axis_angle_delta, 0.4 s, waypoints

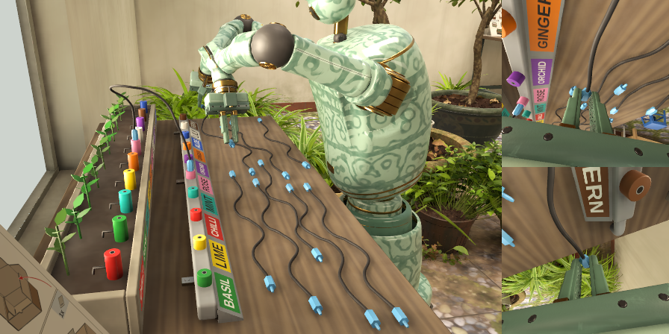R 539 -290 69, 12 -52 -85, 99 -2 15, 13. L 498 124 71, -4 51 -86, -99 -16 -5, 13. Base. Camera 647 1224 437, -17 -91 -37, -98 18 1

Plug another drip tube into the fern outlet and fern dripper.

right position: -0.4 2.6 4.5; rotation: 0.74 -0.44 -0.51 25.8; gripper: 0.0
left position: 2.3 -10.0 6.4; rotation: -0.89 -0.37 0.28 22.8; gripper: 0.0
base: 0.0 0.0 0.0
